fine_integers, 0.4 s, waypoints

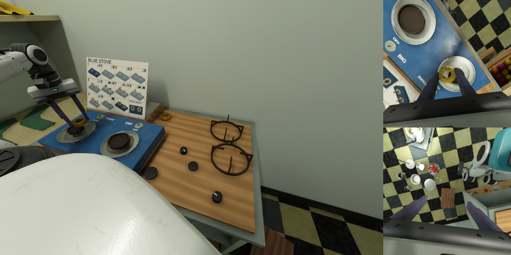R 220 -381 211, 0 0 -100, 0 100 0, 128. L 153 733 165, 0 -1 -100, -99 12 -1, 52. Base. Head 40 41. Camera 134 54 518, 57 48 -66, 64 -76 0
22010,-38054,21090,5,31415,15,12800,15341,73328,16535,20801,-23532,125,5223,0,0,0,7002,7200

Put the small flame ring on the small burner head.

22027,-38066,21085,2,31418,5,12800,12459,76529,15080,20794,-23543,-22,4224,1,-1,-3,6998,7200
